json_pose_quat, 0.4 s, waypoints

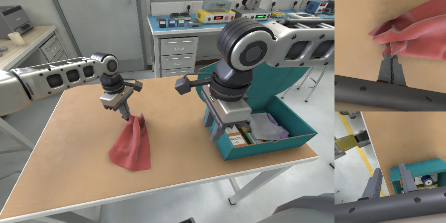R 293 -197 172, -1 0 -100, 99 -12 -1, 34. L 526 16 54, -8 -9 -99, -77 64 0, 2. Base. Head -17 46. Camera 117 -24 463, 67 -21 -72, -30 -96 0
{"right": {"position": [0.293, -0.197, 0.172], "rotation": [0.001, -0.750, -0.662, 0.003], "gripper": 0.034}, "left": {"position": [0.526, 0.016, 0.054], "rotation": [0.056, 0.422, -0.904, 0.026], "gripper": 0.002}, "base": [0.000, 0.000, 0.000], "head": [-0.300, 0.801]}

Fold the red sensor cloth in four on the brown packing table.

{"left": {"position": [0.538, 0.015, 0.038], "rotation": [0.054, 0.422, -0.905, 0.027], "gripper": 0.000}}
